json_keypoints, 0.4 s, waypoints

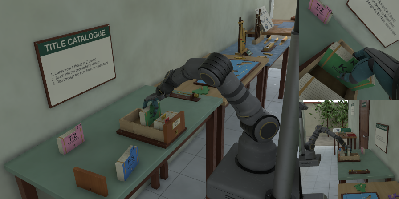R 552 -32 99, 6 6 -100, 100 -1 6, 24, tips 13 21 104, 19 57 104, 3 58 105. Base. Camera -160 915 677, 55 -73 -39, -82 -57 -7
{"arm": {"points": [544.2, -39.4, 218.6, 529.7, -31.7, 97.7, 573.9, -32.1, 100.5], "thumb": [13.4, 20.9, 104.2], "index": [18.8, 57.4, 104.5], "middle": [2.7, 58.1, 105.2]}, "base": [0.0, 0.0, 0.000]}

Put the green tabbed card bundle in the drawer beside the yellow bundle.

{"arm": {"points": [543.1, -47.5, 207.1, 536.7, -33.9, 87.1, 566.4, -34.3, 89.2], "thumb": [16.1, 47.0, 95.1], "index": [17.8, 42.0, 100.0], "middle": [3.4, 49.8, 102.0]}, "base": [-0.3, -0.3, 0.000]}
